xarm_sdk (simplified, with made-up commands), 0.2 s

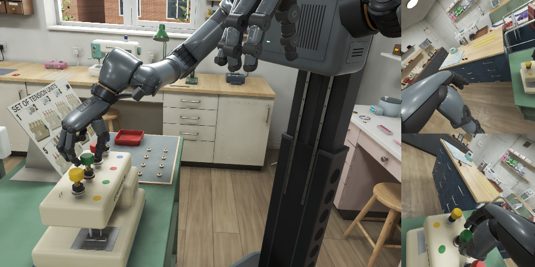R 659 -126 254, -1 1 -100, 100 0 -1, 34, tips 17 21 123, 26 72 124, 6 72 125, -13 40 66. L 548 258 542, 0 0 -100, -100 0 0, 96, tips 17 13 122, 29 -106 123, 6 -107 125, -18 -107 121. Camera 858 515 597, -59 -70 -40, -78 62 6
right.set_servo_cartesian([659.4, -125.6, 254.0, -179.5, -0.5, 90.1])
right.set_gripper_position(305)
right.move_thumb(16.8, 21.2, 123.2)
right.move_index(25.8, 72.1, 124.4)
right.move_middle(5.6, 72.2, 125.0)
right.move_ring(-13.1, 40.3, 66.0)
left.set_servo_cartesian([548.3, 257.7, 541.9, 180.0, 0.0, -90.0])
left.set_gripper_position(850)
left.move_thumb(16.9, 12.6, 122.0)
left.move_index(29.1, -106.0, 123.5)
left.move_middle(5.6, -106.9, 124.6)
left.move_ring(-18.0, -107.0, 121.0)

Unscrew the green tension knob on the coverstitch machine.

right.set_servo_cartesian([660.8, -125.6, 253.8, -180.0, -0.1, 60.1])
right.set_gripper_position(306)
right.move_thumb(16.9, 20.6, 123.2)
right.move_index(25.8, 72.2, 124.3)
right.move_middle(5.6, 72.3, 124.9)
right.move_ring(-13.2, 40.3, 66.6)
left.set_servo_cartesian([548.7, 258.2, 541.5, 180.0, 0.0, -90.1])
